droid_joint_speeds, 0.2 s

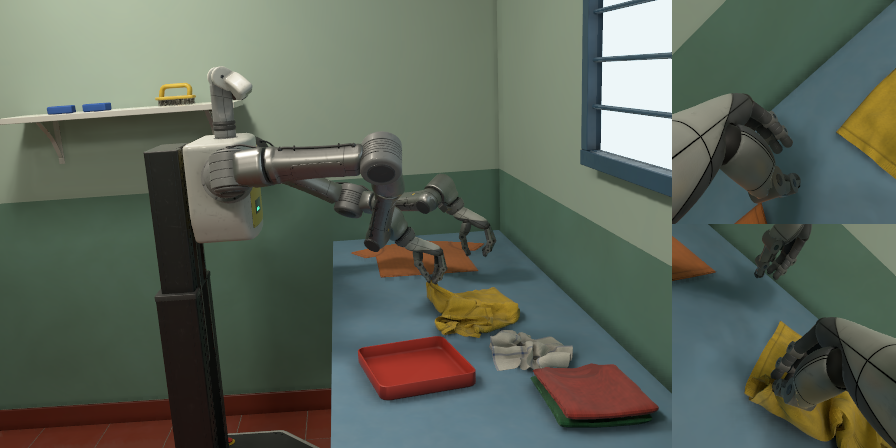R joints 92 32 -122 110 26 -59 128, 625 -6 868, 8 1 -100, 99 10 8, 0, tips 18 47 132, 26 61 136, 7 59 134, -12 55 131. L joints 53 27 -46 79 31 -70 43, 791 125 905, -1 1 -100, -99 15 1, 35, tips 14 -25 134, 25 -76 135, 6 -77 135, -12 -77 131. Torso joints 752. Base. Camera 362 -1894 1482, 0 98 -22, 100 -1 -7

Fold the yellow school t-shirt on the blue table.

[0.07, -0.03, -0.04, 0.13, 0.11, -0.08, 0.06, 1.00, 0.000, 0.000, 0.000, 0.000, 0.000, 0.000, 0.000, 0.000, 0.000, 0.000, 0.000, 0.000, 0.06, -0.21, -0.08, -0.22, -0.17, 0.04, 0.17, 0.66, 0.000, 0.000, 0.000, 0.000, 0.000, 0.000, 0.000, 0.000, 0.000, 0.000, 0.000, 0.000, -0.001, 0.000, 0.000, 0.00]
